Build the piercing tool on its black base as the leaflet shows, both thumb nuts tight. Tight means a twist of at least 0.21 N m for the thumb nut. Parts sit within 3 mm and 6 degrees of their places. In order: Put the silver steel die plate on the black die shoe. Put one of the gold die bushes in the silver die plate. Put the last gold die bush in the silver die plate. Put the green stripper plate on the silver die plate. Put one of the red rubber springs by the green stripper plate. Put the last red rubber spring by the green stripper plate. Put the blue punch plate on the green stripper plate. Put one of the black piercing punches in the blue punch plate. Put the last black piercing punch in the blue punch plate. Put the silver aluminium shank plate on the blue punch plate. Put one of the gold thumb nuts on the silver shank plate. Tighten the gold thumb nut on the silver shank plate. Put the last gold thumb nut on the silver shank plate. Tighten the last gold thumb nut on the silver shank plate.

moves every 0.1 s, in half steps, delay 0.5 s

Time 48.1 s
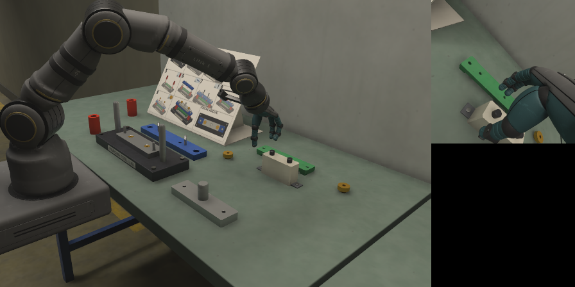C523 R536601494500600501574499567061t512503605i520576606m506576605e450525450

hold
R498500503
R485500517
R470502533
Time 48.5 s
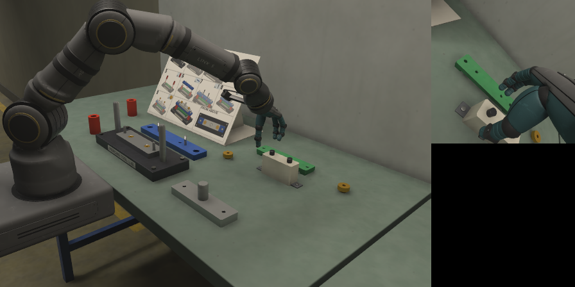C523 R537601494500600501574499567061t512503605i520576606m506576605e451525449

R457506558
R455512578
R460520600
R474526608
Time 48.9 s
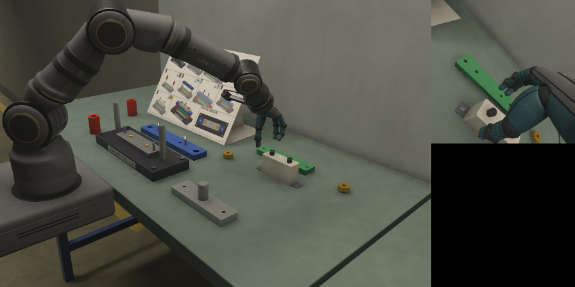C523 R537601494500600501574499567061t512503605i520576606m506576605e451525449

R514534593
R557538561500498500500
R590536522
R601530492
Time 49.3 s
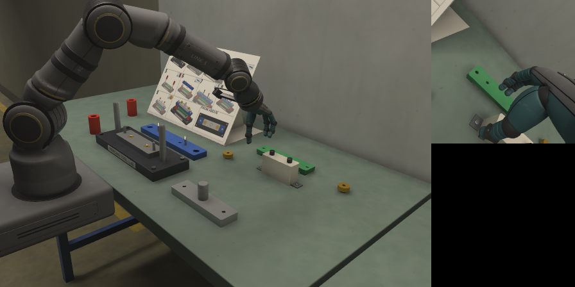C523 R531602503500600501574499567061t512503605i520576606m506576605e449523452

R595520476
R581512467
R562506468
R544504471
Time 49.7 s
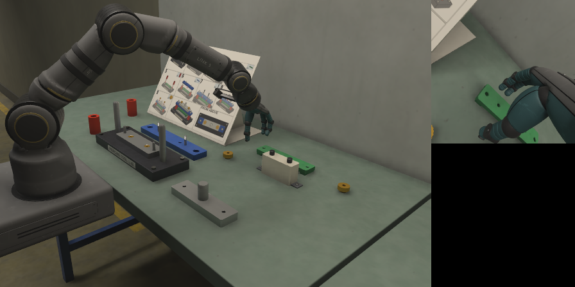C523 R533607517500600500574500567061t512503605i520576606m506576605e452528461

R527500479
hold
R505500496500500500500
R501500498
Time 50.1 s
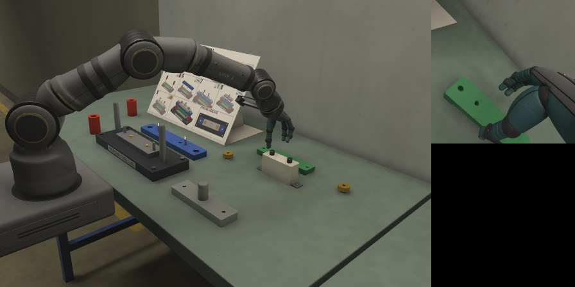C523 R548611514500600500574500568061t512503605i520576606m506576605e462540463

hold
hold
R500512500
R500526500
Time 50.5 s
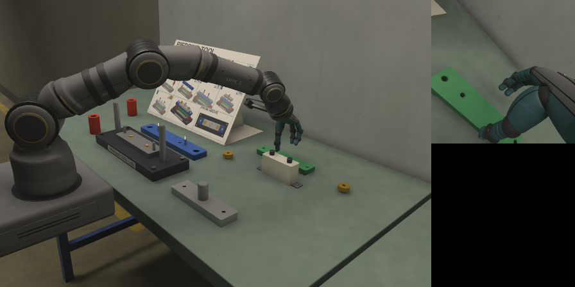C523 R553611511500600500574500568061t512503605i520576606m506576605e465545462

R498542499
R499546497
R501542498
R500532500
R500520500
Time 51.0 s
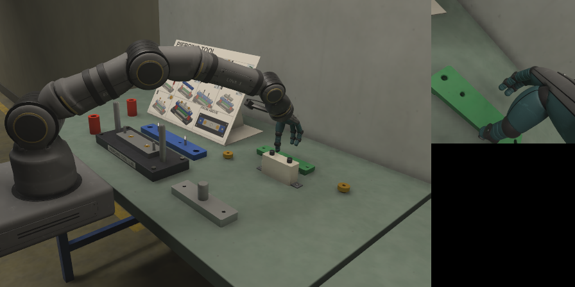C523 R553612511500600500574500568061t512503605i520576606m506576605e465546462

hold
hold
hold
hold
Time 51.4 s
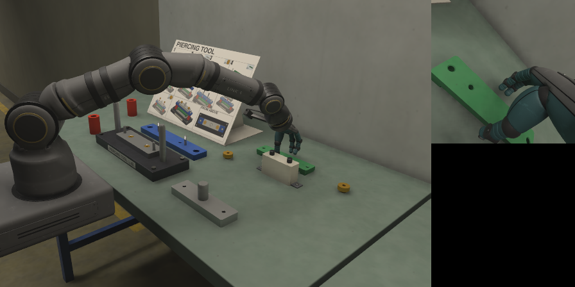C523 R553619511500600500574500568061t512503605i520576606m506576605e466548462

Rt501505500i500496500m500495500
hold
Rt500505500i500496500m500495500
Rt500505500i500496500m500495500
Rt500504500i500496500m500495500
Rt500504500i500496500m500495500
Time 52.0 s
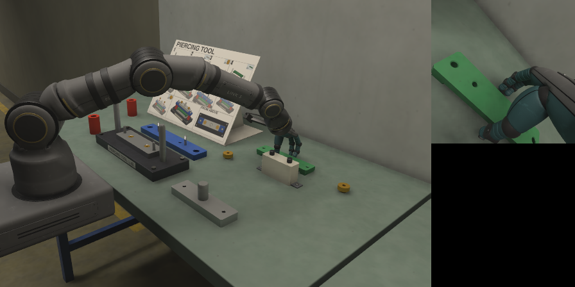C523 R553621511500600500574500568061t512503605i520576606m506576605e467549462

Rt500504500i500495500m500495500
Rt500504500i500495500m500495500
Rt500499500i500495500m500498500
Ri500497500m499500500
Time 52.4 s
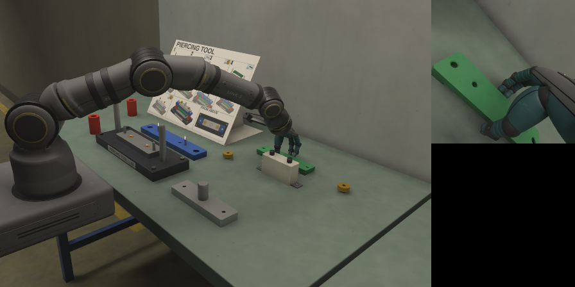C523 R553621511500600500574500568050t513508605i520571606m506570605e467549462

Rt500509499i499496499m500496499
Rt501519497i499491498m500491497
Rt502526494i499487497m500487496
hold
